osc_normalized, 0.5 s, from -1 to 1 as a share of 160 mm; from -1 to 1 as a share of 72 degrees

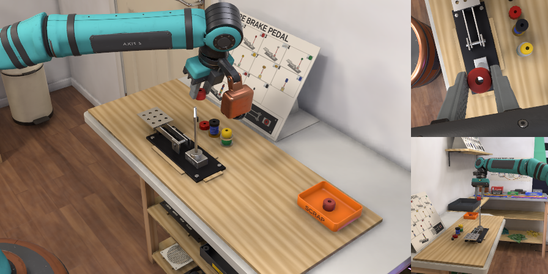R 519 -491 245, 16 39 -91, 92 -38 0, 29. Camera -416 -1116 887, 69 45 -57, 54 -84 -1

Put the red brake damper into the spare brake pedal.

[-0.009, 0.033, -0.099, 0.000, 0.000, 0.003, 1.00]
